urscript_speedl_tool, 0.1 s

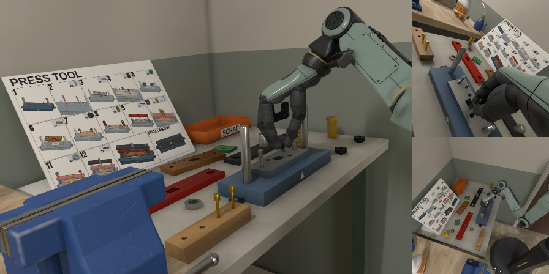R 150 225 818, -4 100 0, -99 -4 16, 1, tips 20 46 149, 31 65 150, 8 67 150, -13 51 71. Base. Camera 306, -2 24 97, 100 8 0

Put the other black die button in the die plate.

speedl(in_tool([-0.016, -0.032, 0.050, -0.06, 0.00, 0.02]), a=5)
rq_move(255)
set_thumb([0.000, 0.000, 0.000])
set_index([0.000, 0.000, 0.000])
set_middle([0.000, 0.000, 0.000])
set_ring([0.000, 0.000, 0.000])
set_base([0.000, 0.000, 0.00])
